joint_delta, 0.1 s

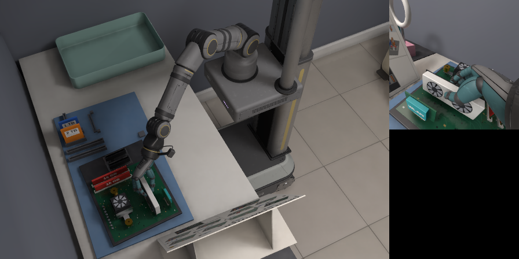R joints -20 51 14 74 12 8 15, 599 362 86, -1 52 -85, 99 12 6, 13, tips 14 27 104, 20 53 106, 5 52 105. Torso joints 516. Base. Camera 723 1065 1398, -23 -54 -81, -91 42 -2

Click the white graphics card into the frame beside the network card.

R501504502499500497499487t502524490i498487496m500488495 B500500500
